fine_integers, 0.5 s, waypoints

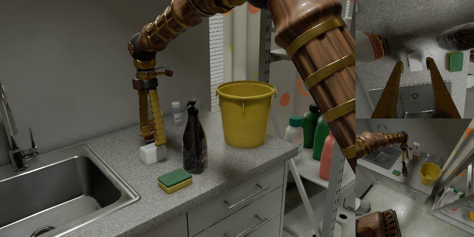R 706 656 92, 0 0 -100, -71 -71 0, 88. Camera -263 355 553, 91 19 -37, 18 -98 -6
70600,65561,9238,29017,-12039,11,8847

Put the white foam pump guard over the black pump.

70276,65386,3829,29056,-12013,-66,4846
